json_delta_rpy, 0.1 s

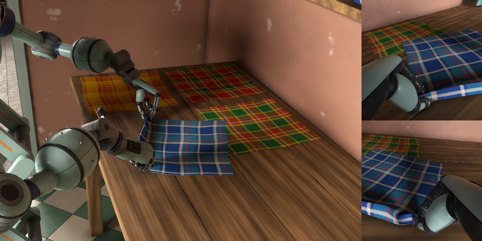R 461 -223 15, 15 43 -89, 95 -32 0, 0, tips 17 38 124, 17 53 125, 6 44 68, -10 40 61. L 559 44 16, -14 -43 -89, -95 31 0, 0, tips 16 -37 124, 17 -52 125, 6 -44 67, -10 -40 59. Camera 178 -1260 742, 31 82 -48, 94 -34 4

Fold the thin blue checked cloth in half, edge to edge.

{"right": {"position": {"x": -5.9, "y": 1.5, "z": 0.6}, "thumb": {"thumb_x": -0.2, "thumb_y": -1.0, "thumb_z": 0.2}}, "left": {"position": {"x": -5.4, "y": 1.4, "z": 1.5}, "thumb": {"thumb_x": -0.7, "thumb_y": 1.5, "thumb_z": 0.2}, "middle": {"middle_x": 0.0, "middle_y": -0.1, "middle_z": -1.8}}}
